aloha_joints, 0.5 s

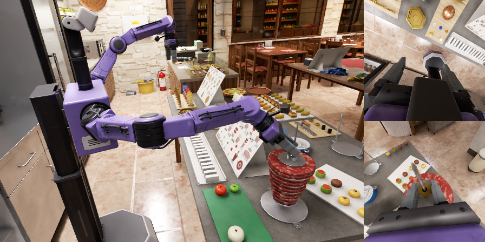R joints 115 64 62 72 44 65 40, 669 -601 266, 59 -49 -64, -64 -77 0, 35. L joints 146 11 7 45 32 -127 42, 577 318 457, 0 0 -100, 0 -100 0, 94. Torso joints 697. Base. Camera 85 -1065 693, 33 85 -42, 92 -39 -6
[2.541, 0.188, 0.130, 0.777, 0.552, -2.214, 0.741, 1.00, 2.014, 1.124, 1.074, 1.251, 0.761, 1.129, 0.700, 0.37, 0.697, 0.000, 0.000, 0.000]

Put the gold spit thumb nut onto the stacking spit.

[2.542, 0.188, 0.130, 0.777, 0.552, -2.214, 0.741, 1.00, 2.015, 1.125, 1.073, 1.253, 0.760, 1.130, 0.700, 0.53, 0.697, 0.000, 0.000, 0.000]
